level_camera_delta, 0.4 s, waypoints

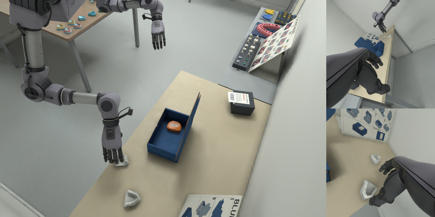R -168 837 416, 0 100 0, 12 0 -99, 81, tips 15 -1 124, 25 95 125, 5 95 125, -15 96 122, -38 94 107. L -17 770 1094, 13 96 -25, 3 25 97, 59, tips 15 -9 124, 24 -83 125, 5 -84 125, -14 -84 122, -36 -85 109. Base. Camera 944, 2 79 61, 100 -3 0

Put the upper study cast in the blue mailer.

R496592499500503500499t500499500i500500500m500500500r500500500l500500500 L500500500500500500501t500500500i501500500m500500500r499500500l500501500 B500500500
